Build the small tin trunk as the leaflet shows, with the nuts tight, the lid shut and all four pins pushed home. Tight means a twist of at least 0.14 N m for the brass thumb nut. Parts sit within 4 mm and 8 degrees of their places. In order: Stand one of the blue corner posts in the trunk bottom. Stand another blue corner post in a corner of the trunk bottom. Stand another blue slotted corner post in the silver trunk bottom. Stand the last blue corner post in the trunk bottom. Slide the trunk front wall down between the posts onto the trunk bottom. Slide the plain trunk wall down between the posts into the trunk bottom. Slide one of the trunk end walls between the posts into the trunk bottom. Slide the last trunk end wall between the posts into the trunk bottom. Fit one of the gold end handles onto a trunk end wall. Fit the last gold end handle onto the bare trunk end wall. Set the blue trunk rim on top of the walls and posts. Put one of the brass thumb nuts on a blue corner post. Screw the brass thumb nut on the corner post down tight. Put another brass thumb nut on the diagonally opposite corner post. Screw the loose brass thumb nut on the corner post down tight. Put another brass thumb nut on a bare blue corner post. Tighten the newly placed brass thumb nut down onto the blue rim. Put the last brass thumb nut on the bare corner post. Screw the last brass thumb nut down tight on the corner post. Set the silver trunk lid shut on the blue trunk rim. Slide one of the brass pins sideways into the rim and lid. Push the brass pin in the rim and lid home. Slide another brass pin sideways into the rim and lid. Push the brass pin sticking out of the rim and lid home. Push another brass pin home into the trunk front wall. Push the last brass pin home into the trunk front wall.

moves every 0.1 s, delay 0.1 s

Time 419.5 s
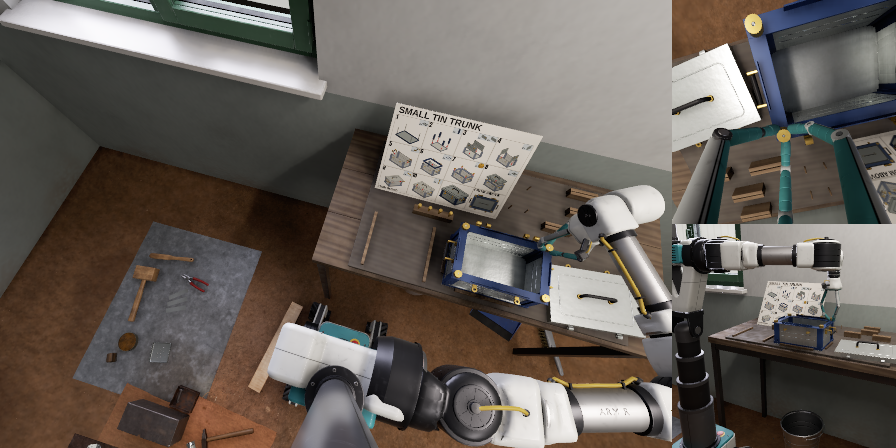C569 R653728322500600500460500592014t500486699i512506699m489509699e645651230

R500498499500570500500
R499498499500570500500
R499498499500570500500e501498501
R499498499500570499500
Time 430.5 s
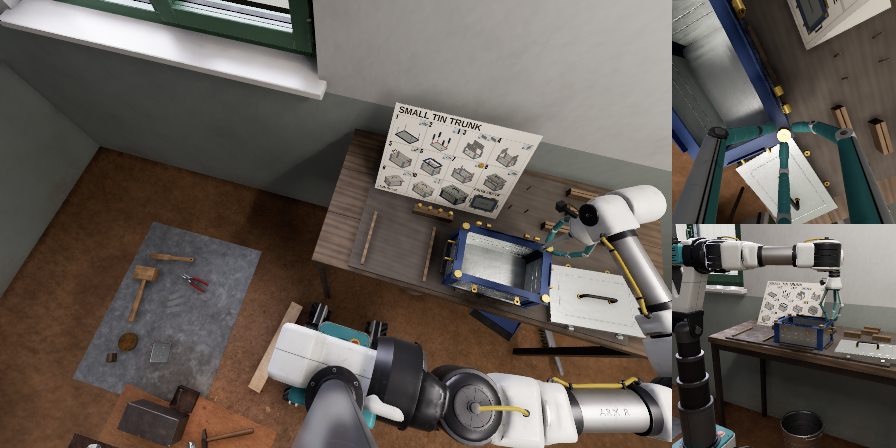C569 R652727322500600500591500541026t500481699i517510700m484510700e645650230

R499498499500431500500
R499499499500431500500
R499499499500430500500e501497499
R499499499500430500500
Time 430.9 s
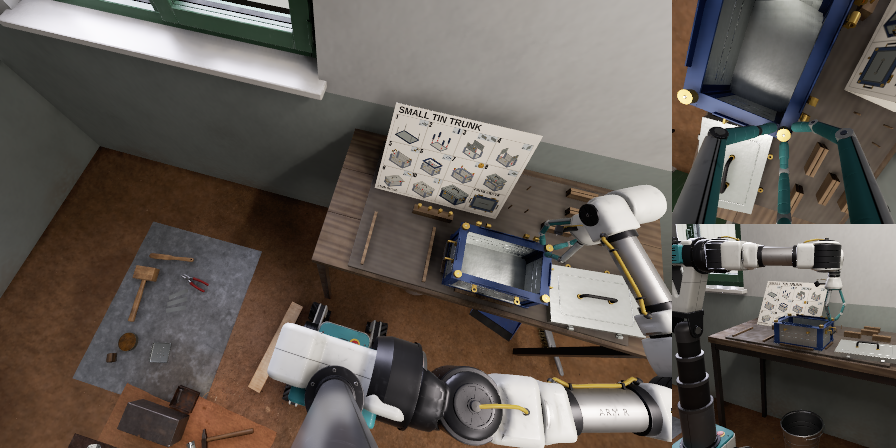C569 R652727322500600500531500595026t500481699i517510700m484510700e645651230

R498498500501430500500i500500499
R498498499500431500500
R498499499500431500500
R499499499500431499500
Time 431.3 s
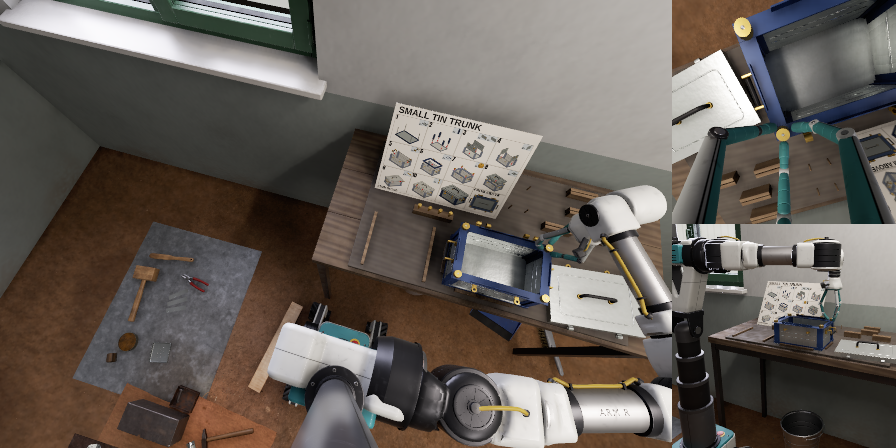C569 R652727322500600500450500586026t500481699i517510699m484510700e645650230

R499498500500430499500
R499498499500430500500
R498498499500430500500e501498501
R498499499500430500500
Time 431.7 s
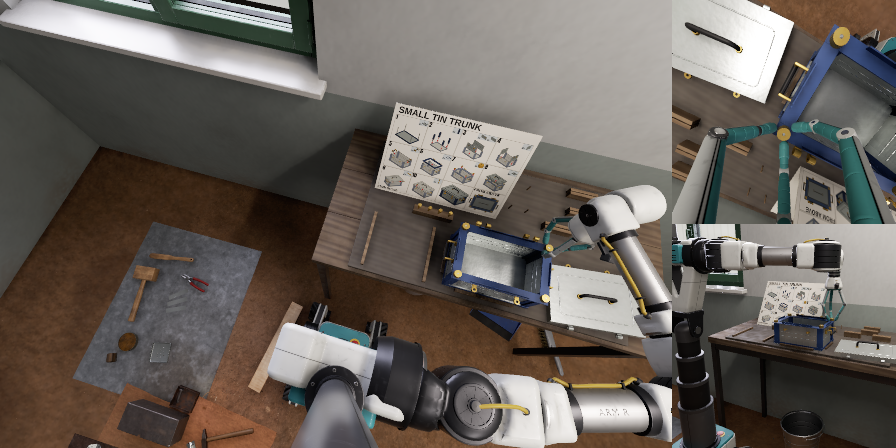C569 R653727322500600500402500520026t500481699i517510699m484510700e645651230

R498498500501430500500
R498498499500431500500
R499499499500431500500
R499499499500431499500
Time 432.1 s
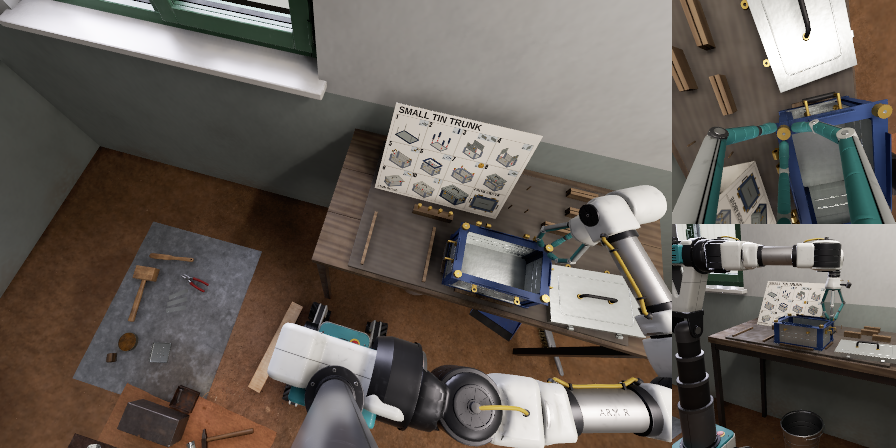C569 R652727322500600500419500441026t500481699i517510699m484510700e645651230

R499499500501430500500e501498500
R498498499500434500500
R499498499500454500500
R498498499500476500500
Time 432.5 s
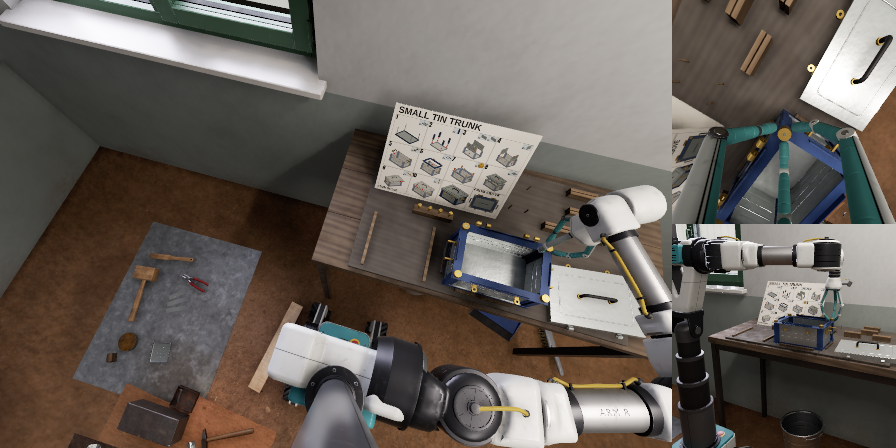C569 R652727322500600500487500401026t500481699i517510699m484510700e645650230

hold
hold
hold
R499499499500502499500t500502500i498499500m503498500
R499499499500506499500t500505500i493496500m505497500
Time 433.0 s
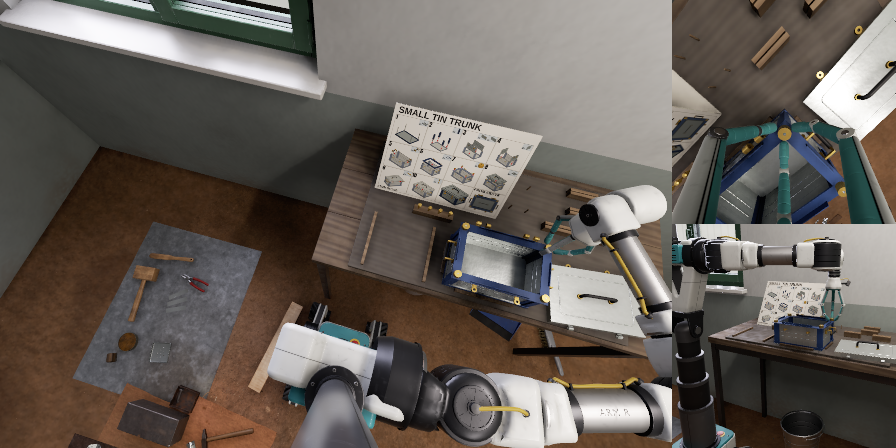C569 R652727322500600500500500400026t500481699i517510699m484510700e645650230

R499499499500522500500i492495500
R498498499500539500500t500505500i496498500m505497500
R498499499500554500500t500504499i495498498m506496498
R498499499500559500500t500512495i484493493m516490492
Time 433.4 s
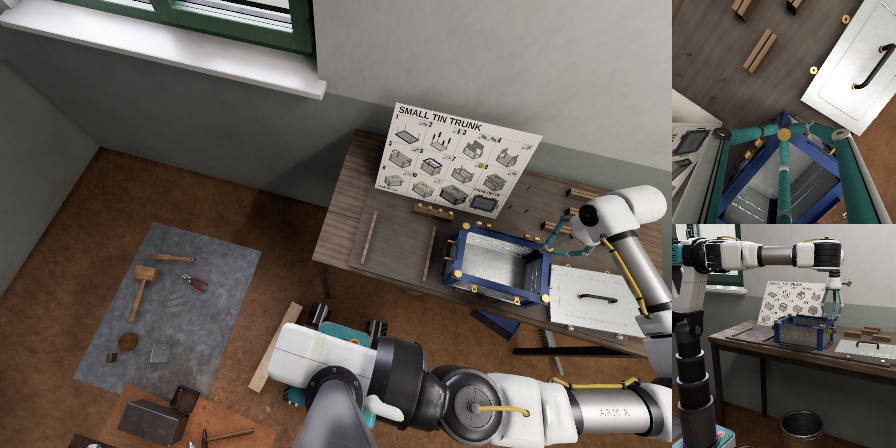C569 R653727322500600500478500402017t500485700i514506700m488508700e645651230

R498499499500561500500t500520492i473488488m525484487
R498498499500562500500t500518493i475490489m522485489
R498498499500562500500t500514495i480494492m517487492e501497500
R498498500500562500500
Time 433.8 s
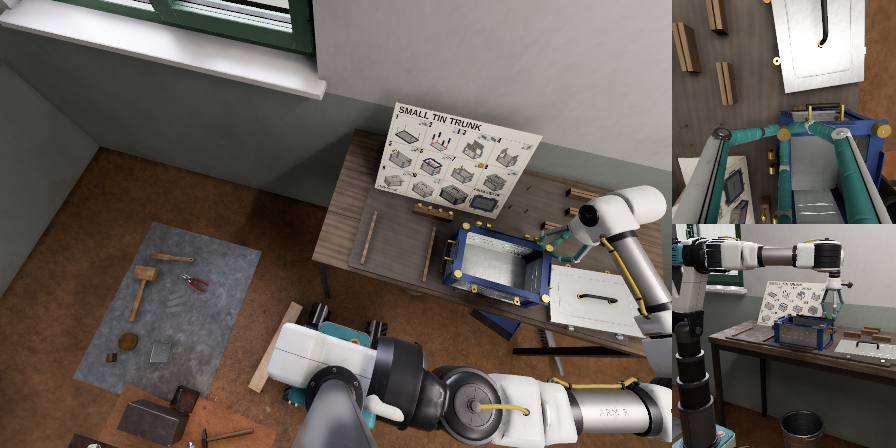C569 R652728322500600500419500441014t500486699i513504699m489507699e645651230

R498497500500558500500i480495493
R498498500500553500500
R498498500500550500500
R498498499500548499500
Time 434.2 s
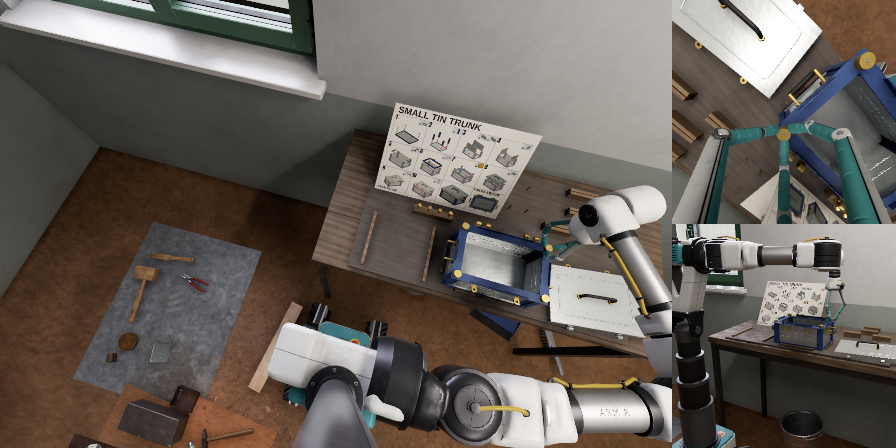C569 R652728322500600500400500508014t500486699i512505699m489507699e645651230

R498498499500548500500t500515495i478494492m519486491
R498498500500548500500t500514495i480495492m518487491
R498498500500549500500
R498497500500549500500
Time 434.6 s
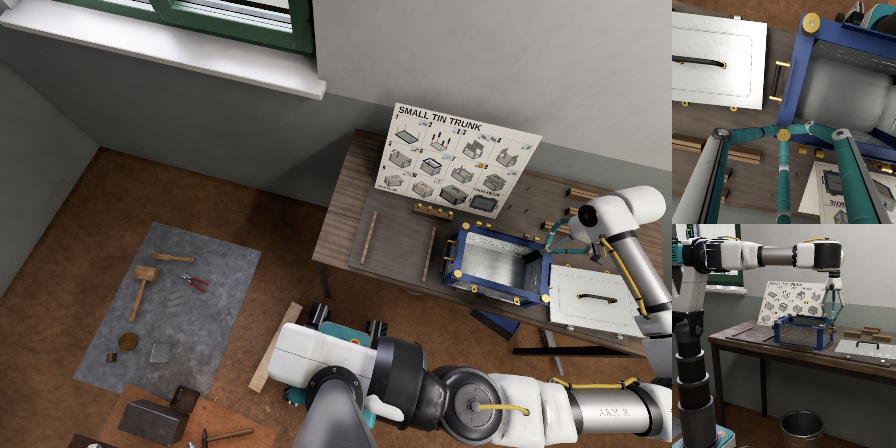C569 R652728322500600500421500561014t500486699i512506699m488507699e645651230

R498497500500548500500
R498497500500548500500e501497500
R499498500500548500500i481494493m520487491
R499497500500548499500
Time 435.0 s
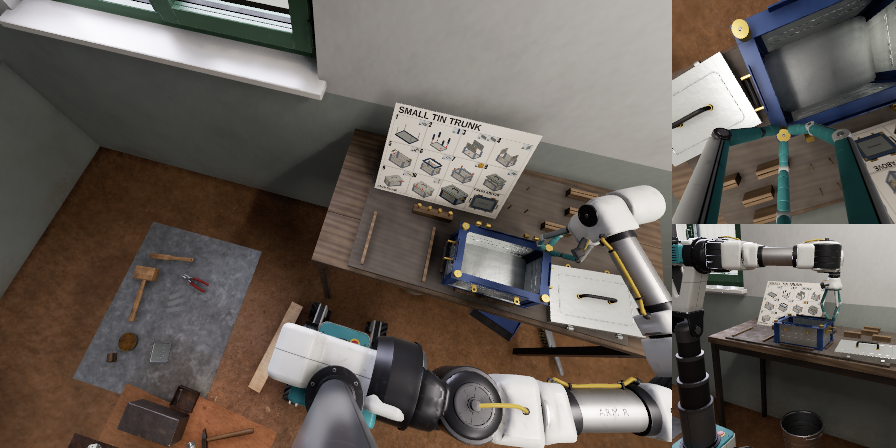C569 R652728322500600500468500595014t500486699i511507698m487507699e644651230

R499497499500548500500
R498497499500548500500t500515494i478492491m523486489
R499498499501549500500t500513495i481494493m520488491
R499498499500549499500
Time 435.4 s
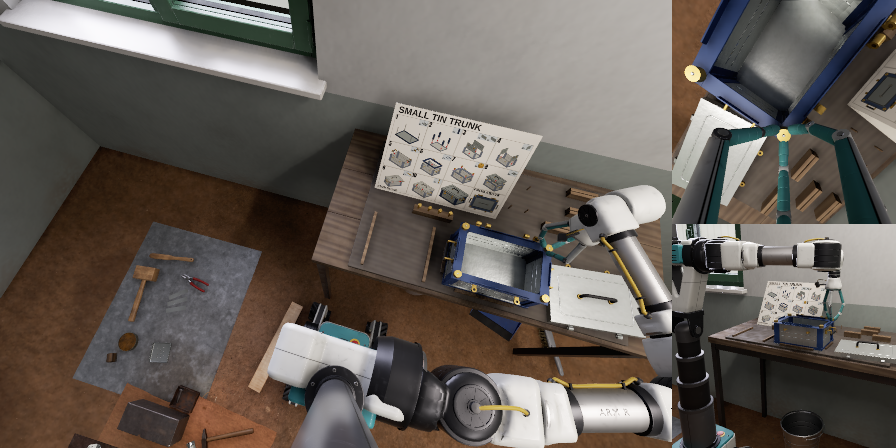C569 R652728322500600500525500597014t500487698i511507699m488507699e645651230

R499497499500549500500
R499497499500548500500
R499497499500548500500
R498497499500548500500e501497500
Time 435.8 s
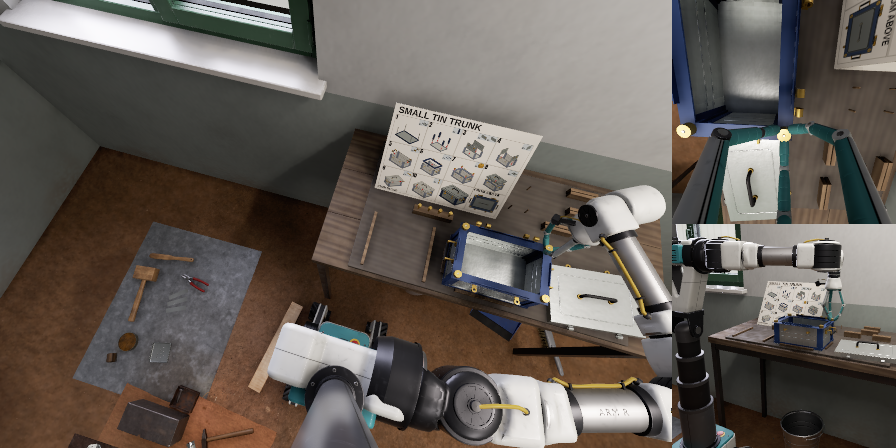C569 R652728322500600500574500567014t500487698i512506699m488508699e645651230

R498497499500548500500t500512496i478496492m519485491
R498497499500549500500t500514495i475495490m520482489
R499498499500549500500t500516495i472495489m523479488
R499498499500547500500t500518493i469494487m525477486
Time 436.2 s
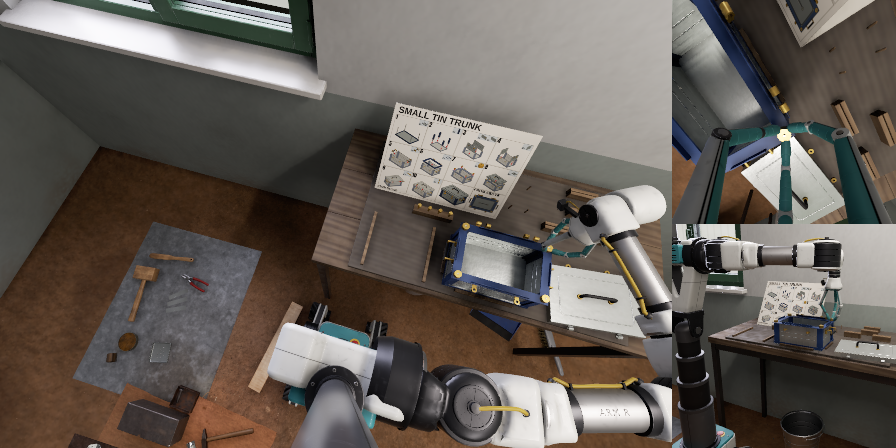C569 R652728322500600500599500516014t500487698i513505699m490510699e645650230

R498497499500538500500i468495487m523476486
R498497500500527499500t500519493m520475487
R498498500500520499500m519474488
R498498500500517499500
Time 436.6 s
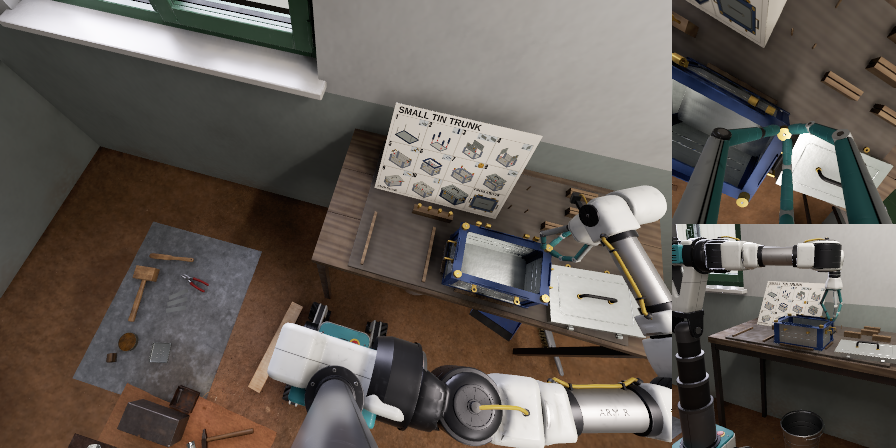C569 R652728322500600500595500468014t500487698i512507699m493510699e645651230

R498498499500495500500m518473487
hold
Rm517472487
hold
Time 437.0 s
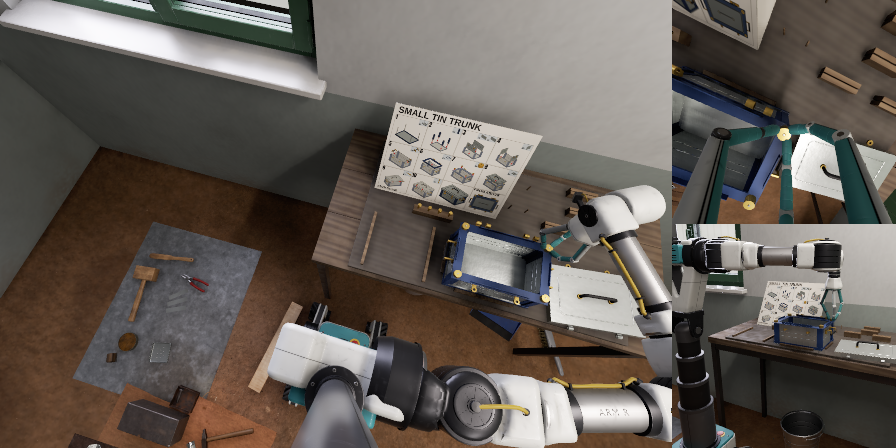C569 R652728322500600500594500466014t500487698i511508699m492510699e645651230

R498498499
R498498499500504500500i472490487m518472487
R498498499500510500500
R498498499500516500500
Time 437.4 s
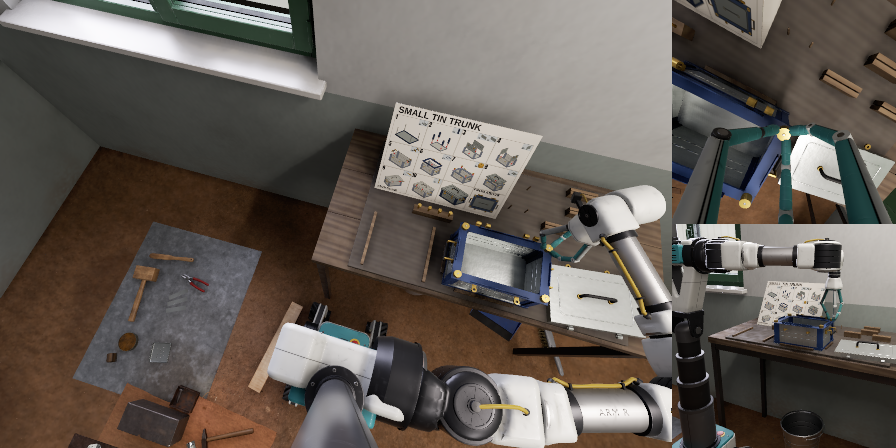C569 R652728322500600500594500467013t500486698i510508699m492509699e645651230

R498498499500519500500i472489488m517471487
R498498499500496500500
hold
Rm516470487
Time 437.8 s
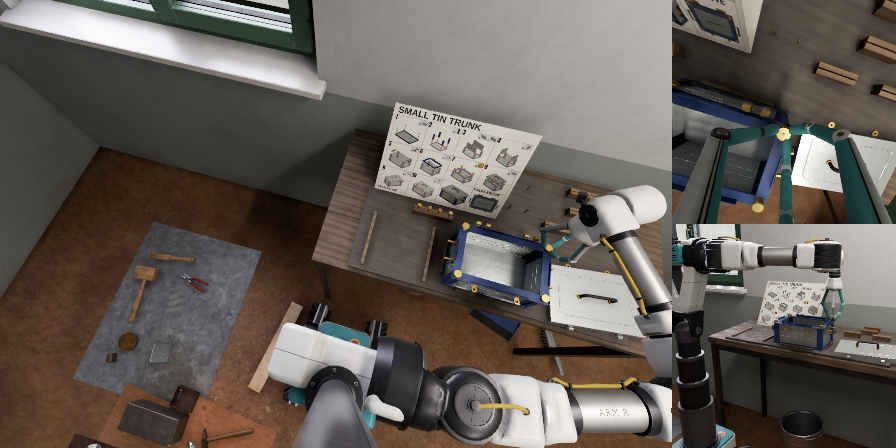C569 R652728322500600500589500454014t500486698i511507699m492509699e644651230

hold
Ri474489488
R498498499500498500500t500513496i483493493m515486493
R497498499500491500500t500503499i496498499m503495499
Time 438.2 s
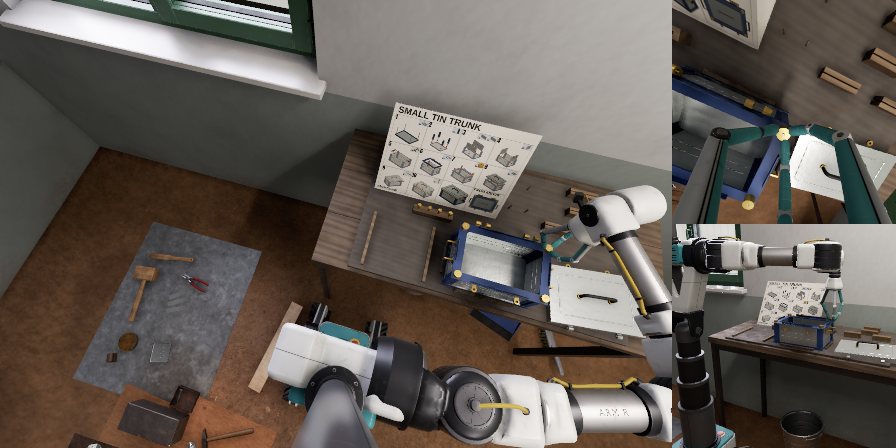C569 R652728322500600500593500463013t500486698i510508698m491508699e644651230

R498498499500486500500t500499500i501500500m499500500
R498498499500488500500t500498500i501501500m498500500
R498498499500493500500t500498500i501501500
Rt500498500i501501500m498500500
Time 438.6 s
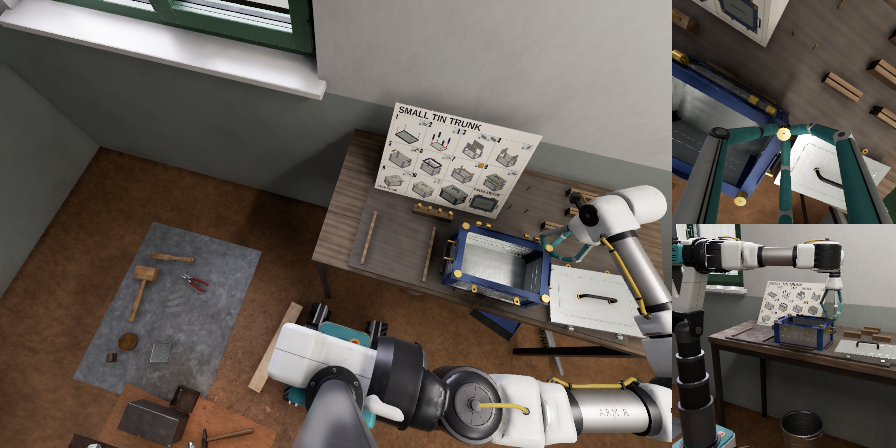C569 R652728322500600500597500475018t500484699i512509699m489509700e645651230

hold
Rt500501500
Rt500501500
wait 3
R499499500
hold
Rt500499500i502500500m497501500
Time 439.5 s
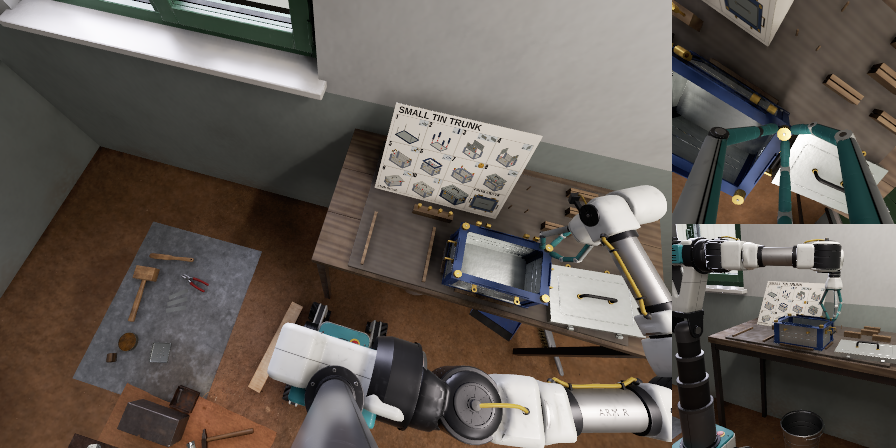C569 R653727322500600500597500477020t500483699i513510699m487509700e645651230

R499499499t500498501i503500500m496501500
Ri503500500
Rm498500500
Rt500499500i501500500
Rt500499500i501500500m499500500
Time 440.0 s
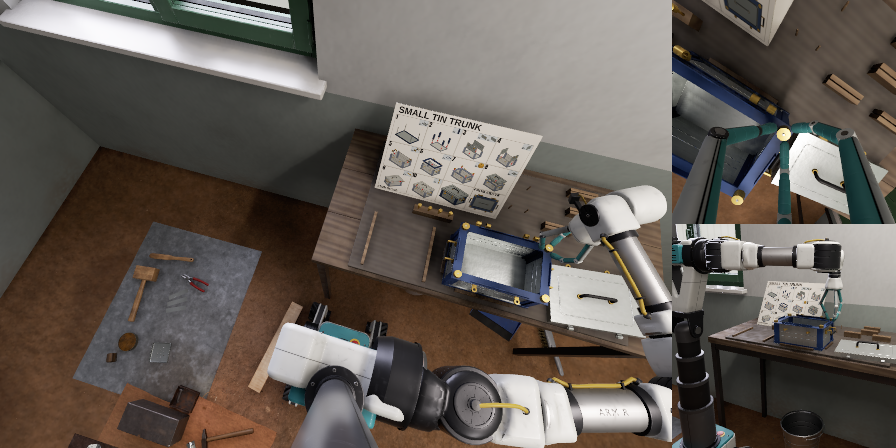C569 R653728322500600500597500477026t500481700i516510699m483510700e645651230

R499492499t500498500i502500500m499500500
R498482499t500499500
R493476501500496499500m499500500
R485477503500490500500
R476484507500482500500
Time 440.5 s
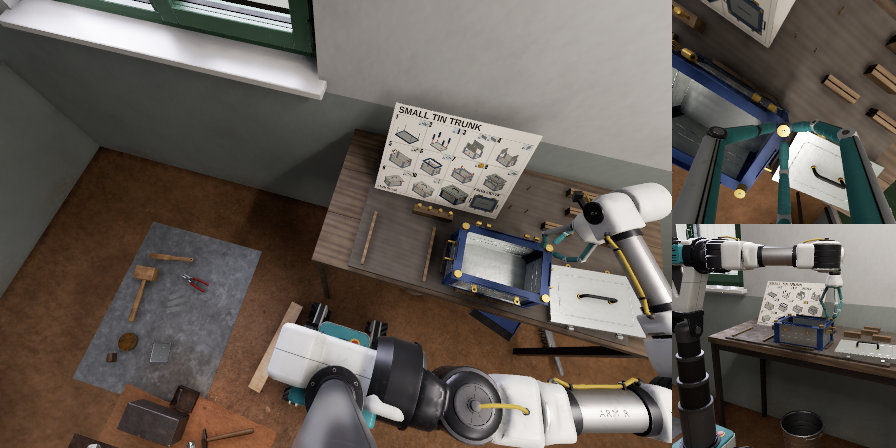C569 R652723322500600500598500478028t500479700i518510699m482510700e645651230

R470489509500475500500
R468494509500468500500
R468496508500464500500
R469498508500462500500e500498510
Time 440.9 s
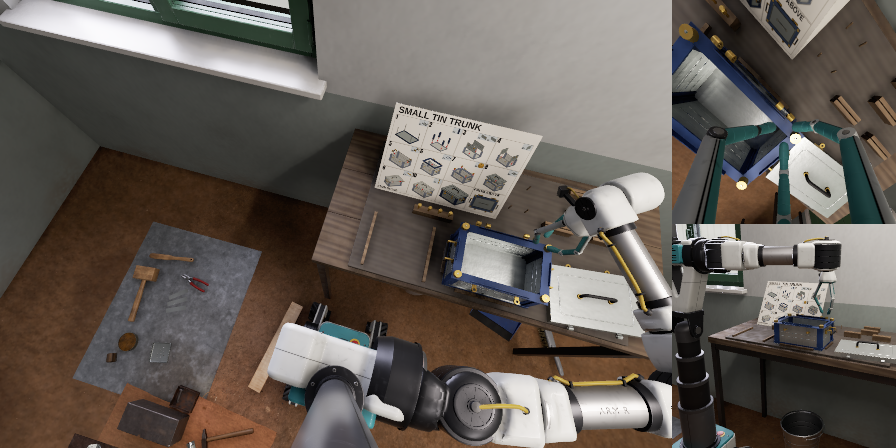C569 R644719325500600500600500505029t500479700i518510699m482510700e645650233

R470498508500461500500e500497510
R472498508500461500500e500497510
R473499507500461500500
R474498507500461500500
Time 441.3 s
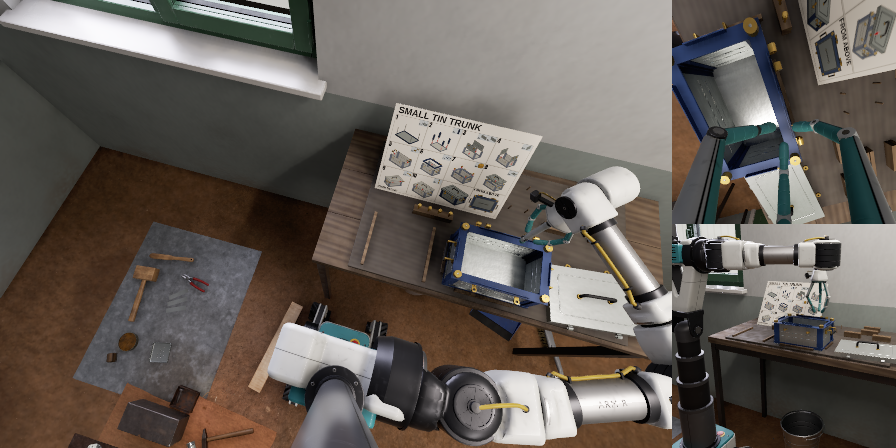C569 R634719328500600500587500549029t500479700i518510699m482510700e645650237

R475498507500461500500
R475498506500461500500
R475498506500461500500
R475499506500461500500
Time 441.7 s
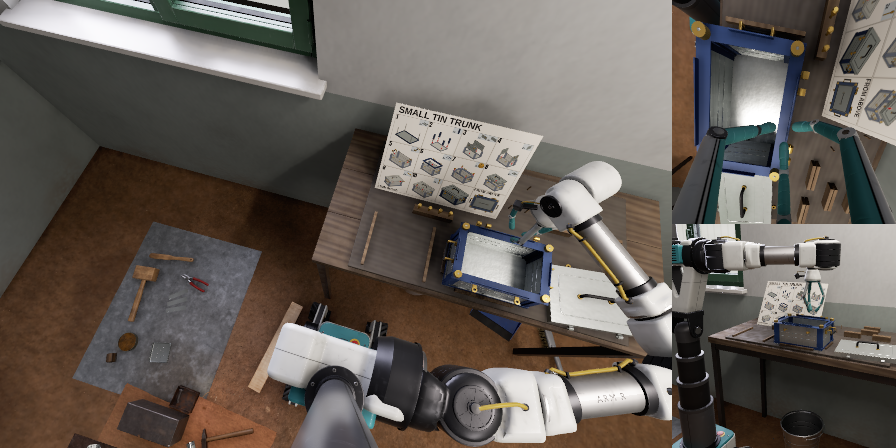C569 R625719330501600500555499584029t500479700i518510699m482510700e645649240

R475498507500461500500
R475498507499461500500e499498512
R474498507499460500500e498496515
R472498507500461500500
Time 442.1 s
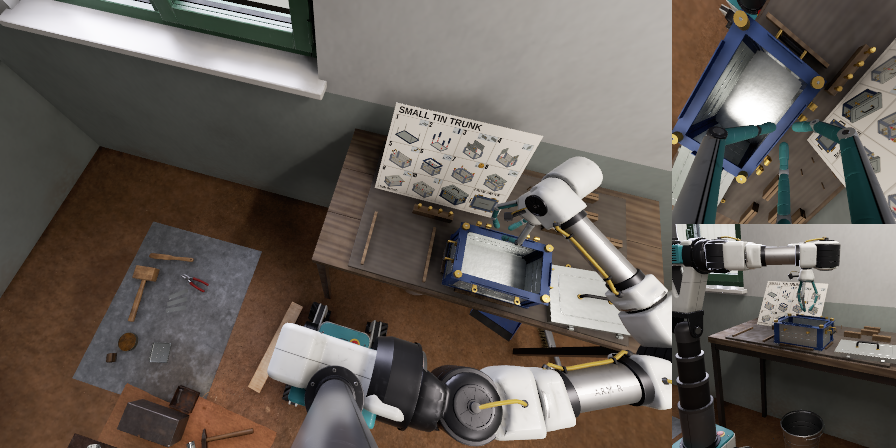C569 R617719333501600500510500599029t500479700i518510699m482510700e644650245

R471499508500461501500
R470498508500462501500
R468499509500462500500
R467501509500466500500
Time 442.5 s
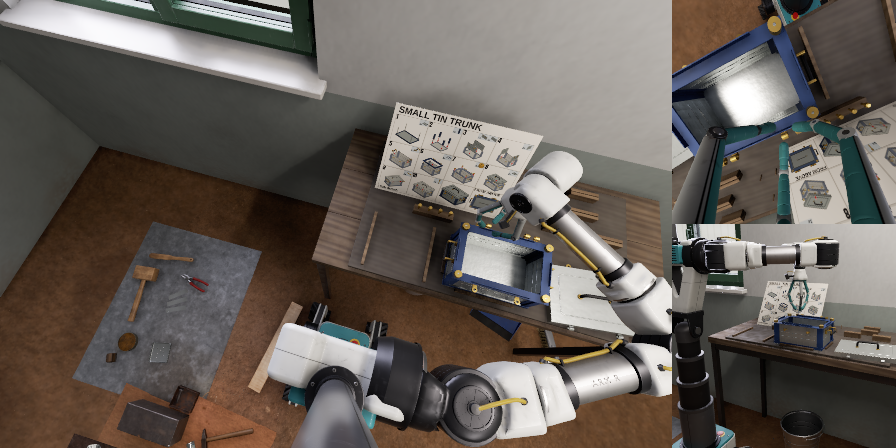C569 R608718335500600500464500593029t500479700i518510699m482510700e643649251

R468504509500471500500
R474508507500479500500
R483512504500487500500
R491510501
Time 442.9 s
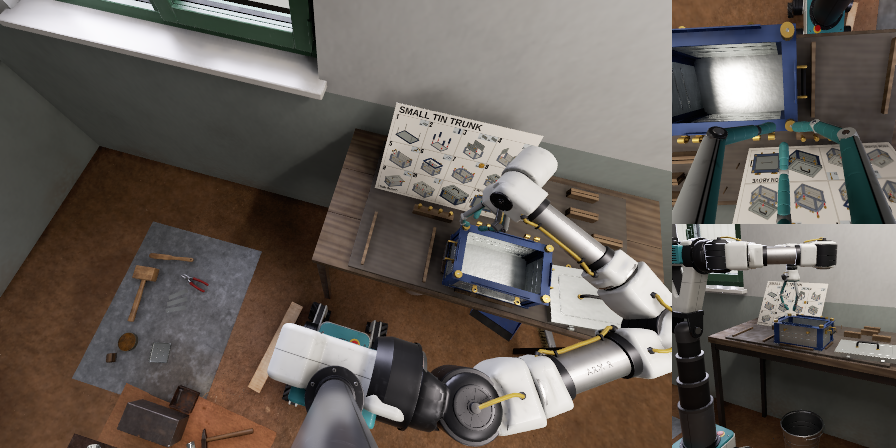C569 R597720339500600500432500574029t500479700i518510699m482510700e642650259

R496506500
R498501499
hold
hold
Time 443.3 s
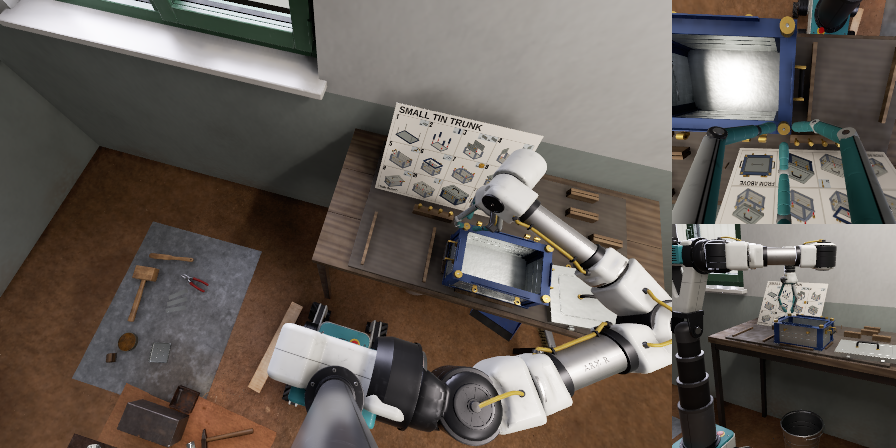C569 R595723339500600500429500570029t500479700i518510699m482510700e641651260

R499504499500499500500
R499510498
R499513498
R499510499
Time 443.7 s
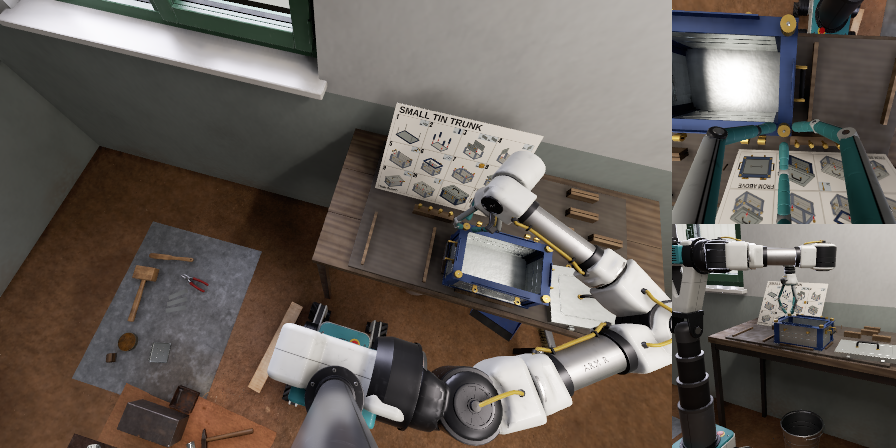C569 R596725339500600500428500570029t500479700i518510699m482510700e641652260

R498505499
R498502499
hold
hold
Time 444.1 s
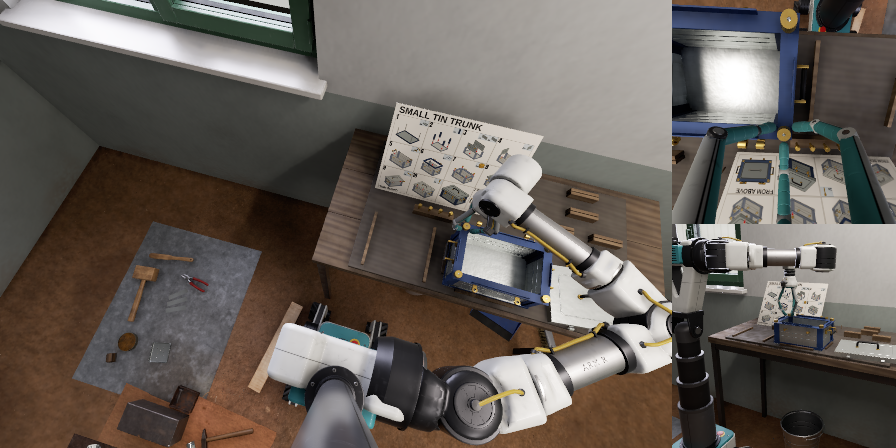C569 R595727339500600500428500570029t500479700i518510699m482510700e641653260

hold
Rt500506500i496498500m505497500
Rt500511500i491495500m510494500
Rt500504499i496497499m505497499
Rt500509496i487493495m513492494
Rt500517493i478487490m523487489
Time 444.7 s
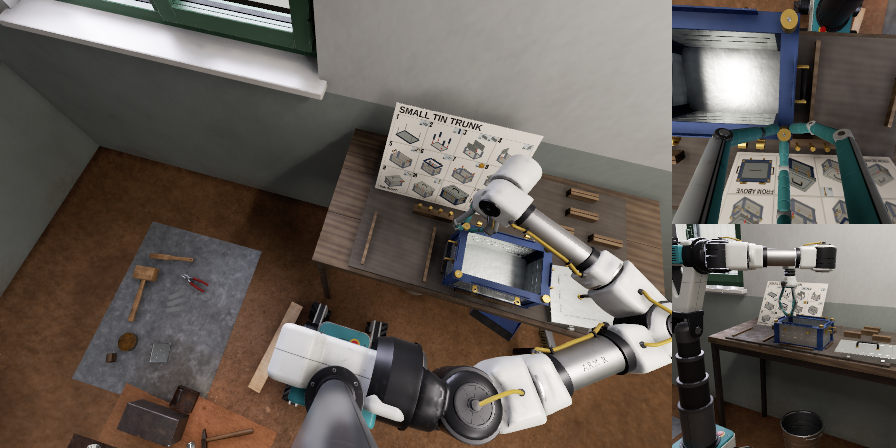C569 R596727339500600500428500570018t500486700i514508700m487508700e641653260

Rt500521492i474485488m527485487
R499498500501500500500m525485488
hold
Ri477484489
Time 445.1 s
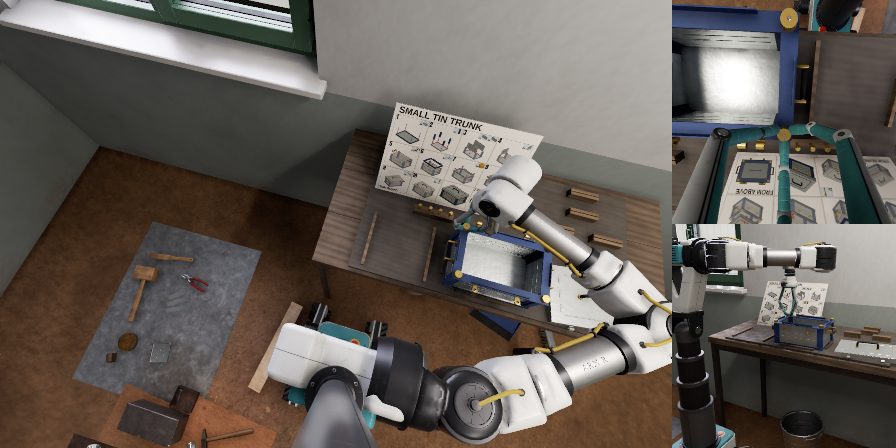C569 R596728339500600500428500570014t500487698i512508698m489507698e641653259

hold
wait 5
R498498500500508500500m523484489e501498497
R498498499500515500500
R499498499500521500500
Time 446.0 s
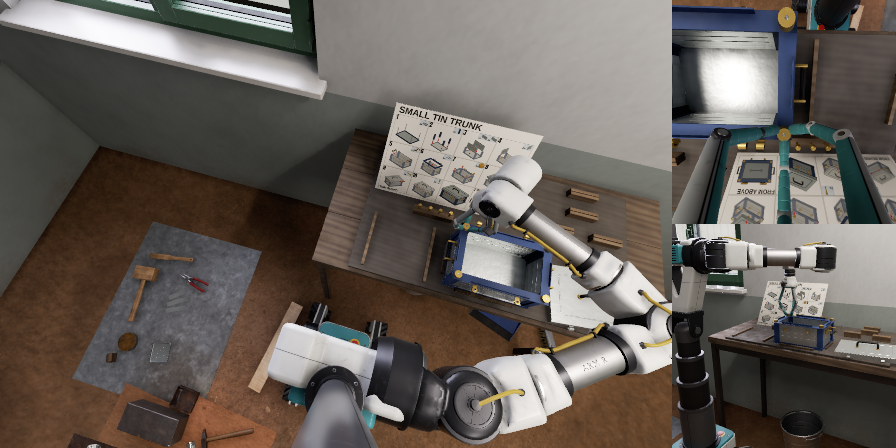C569 R595728339500600500432500573014t500487698i512507698m489507699e641653259

R498498499500522500500
R498498499500523500500
R498498499500523500500t500519493i474487488m520481489
R498498499500523500500
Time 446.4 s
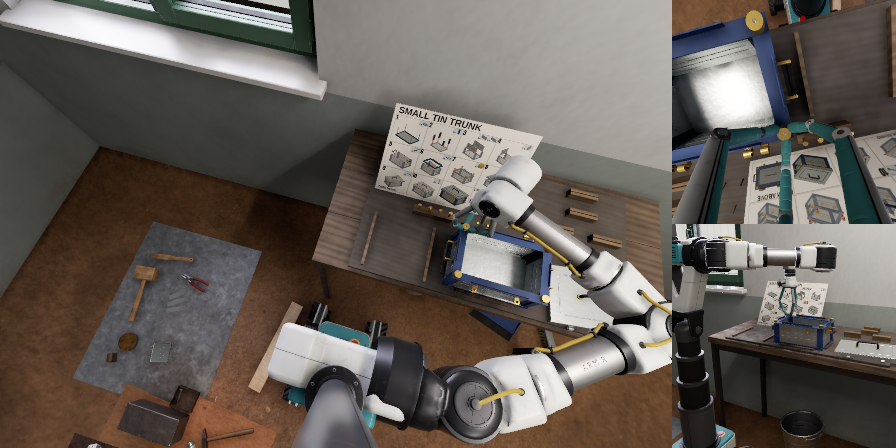C569 R596728339500600500453500588014t500486698i514504698m492509698e641653259

R497498499500523500500i471490488m517478490e501497498
R497498499500523500500
R497498499500523500500i469494488m516479490
R497498499500518500500i467495488m517483490
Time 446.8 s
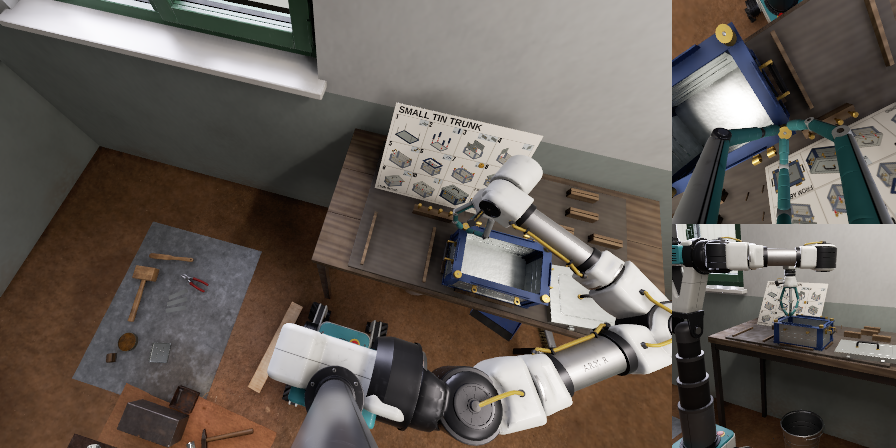C569 R596727339500600500479500598014t500487698i517502699m492505698e641652259

R496498499500513500500
R498498499500500500500i466498487m516482490
R498499500500496500500
Rt501519493i465499487m515480490
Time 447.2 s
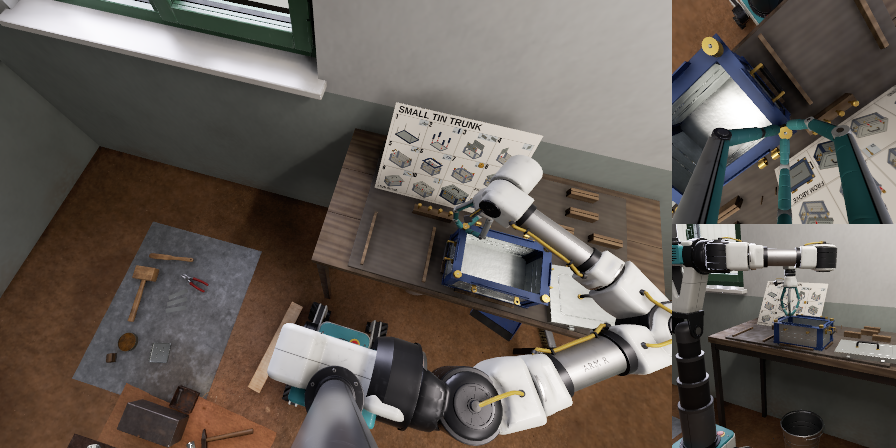C569 R596727339500600500490500599014t500487698i517502699m492506698e641652259

hold
Rt501518493i463500487
Rt501516494i468494488m515486492
R498498500500494500500t500507498i486498496m506492497
R498498500500487500500t500499500i500500501m500501500
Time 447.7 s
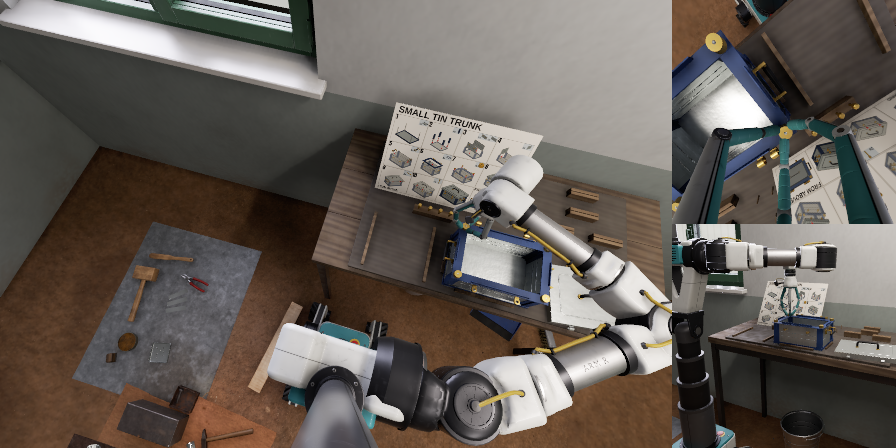C569 R596727339500600500487500599014t500487698i517502699m492506698e641652259

R498498500500485500500i501501500m499501500
Rt500499500i501501500m498501500
R498499499t500499500i501501500m498501500
Rt500498500i501502500
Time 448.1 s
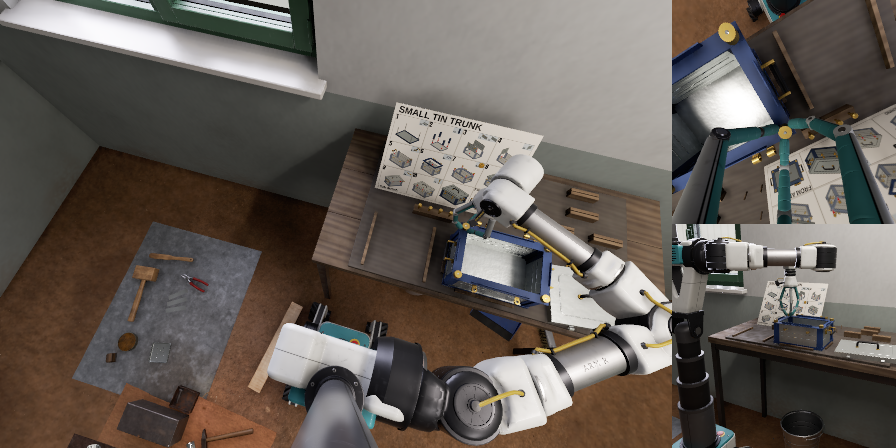C569 R596727339500600500473500596019t500485699i520503699m490507698e641652259

hold
Ri500500499
Ri499501500m496502500
Rt500499500i498503500
R499492499t500497501i499505501m495502501
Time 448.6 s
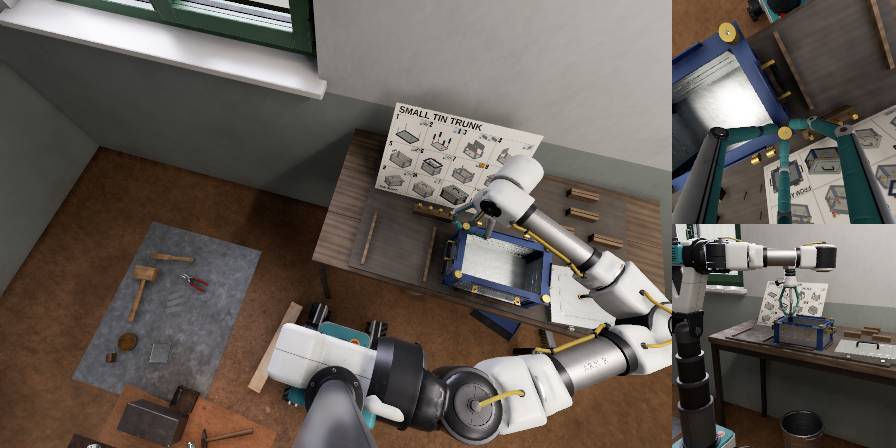C569 R596727339500600500473500596022t500483699i520505699m487508698e641652259

R499482498t500497501i499504500
R504475493i500503500m497501501
R510475485t500499500
R521481473t500499500i500501500
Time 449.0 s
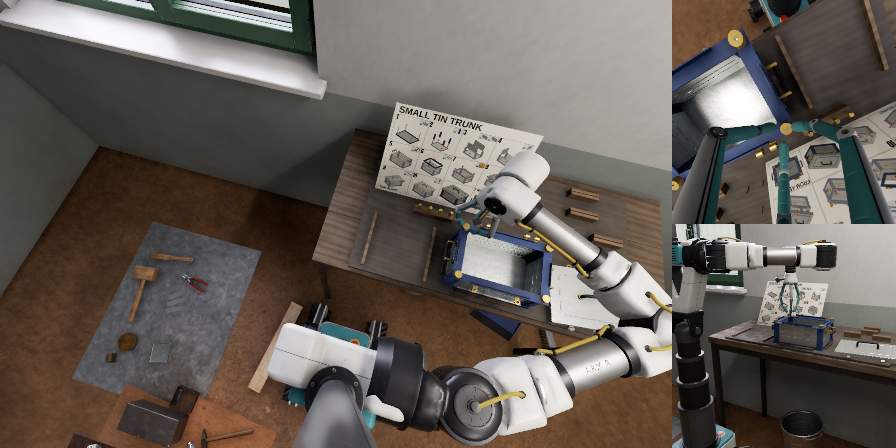C569 R597722338500600501473499596028t500480699i518510699m483510700e642651258

R530486463
R537490455500501500500
R541492450500502500500
R542493448
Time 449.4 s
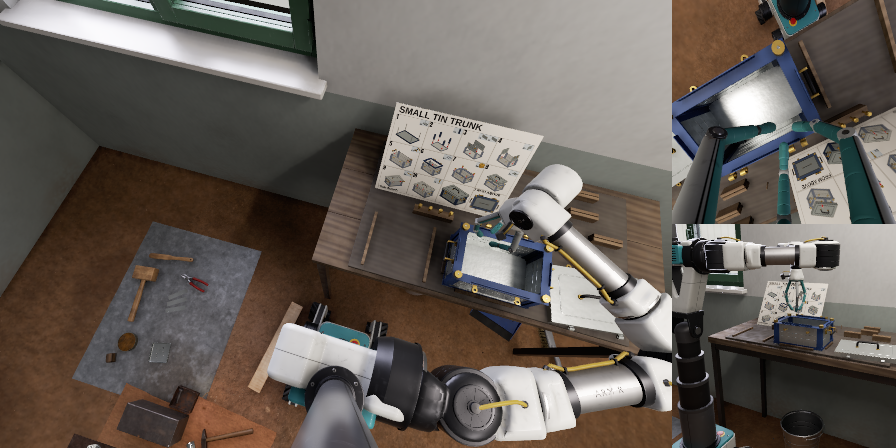C569 R608717325500600501474499596029t500479699i518510699m482510700e645650244

R543493448499502499500
R542493448499502499500
R542493448499502500500
R542494449499502500500
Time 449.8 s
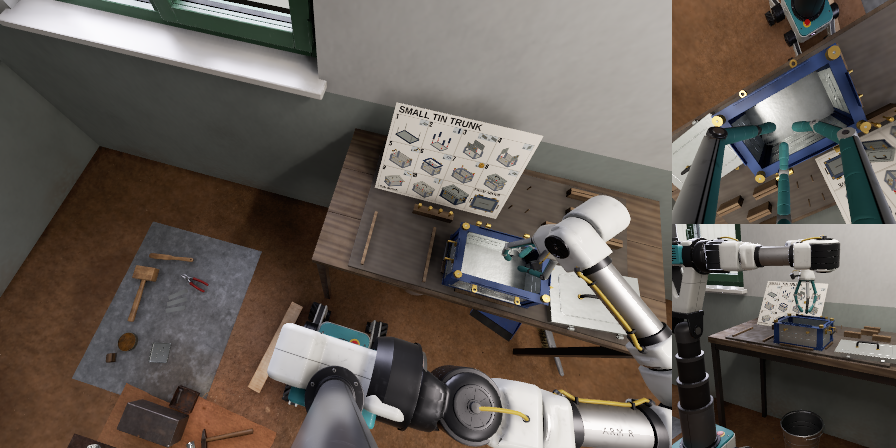C569 R623715308500600501476499597029t500479699i518510699m482510700e644650221

R541497450
R536505456
R529513464500501499500e487505461
R519518476
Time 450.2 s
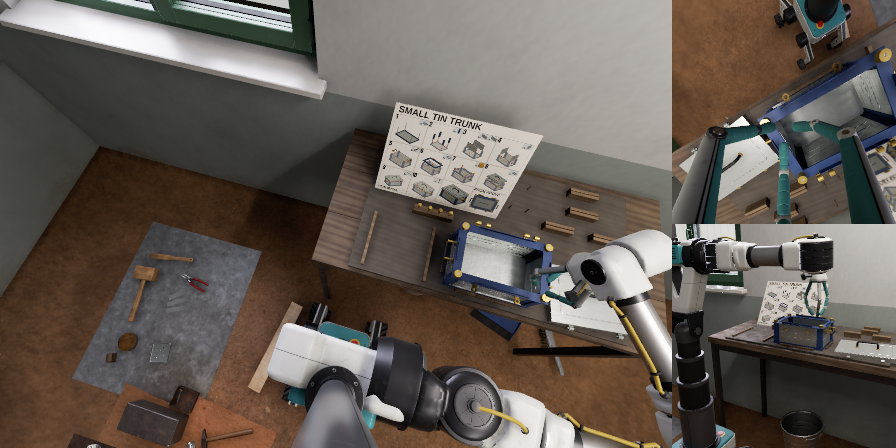C569 R637716291500600500477500597029t500479699i518510699m482510700e640649201

R510520487
R503514495
R499508499
hold
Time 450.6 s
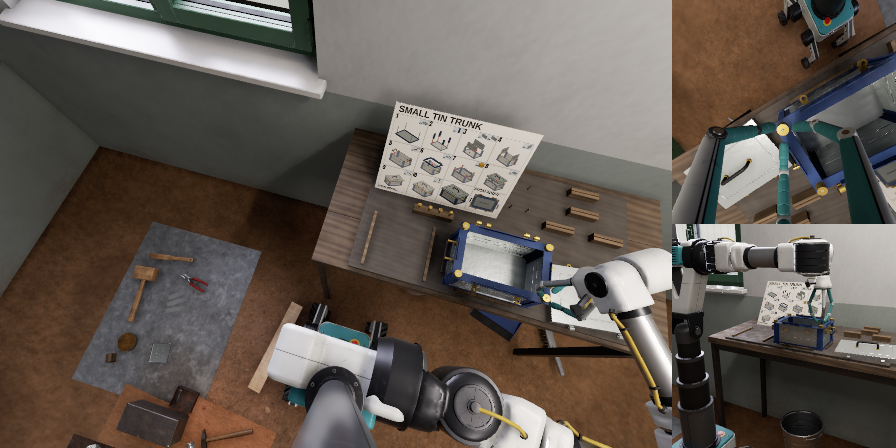C569 R641721287500600500478500598029t500479699i518510699m482510700e637650195

hold
hold
R499504499
R499510499499500500500
R499513499
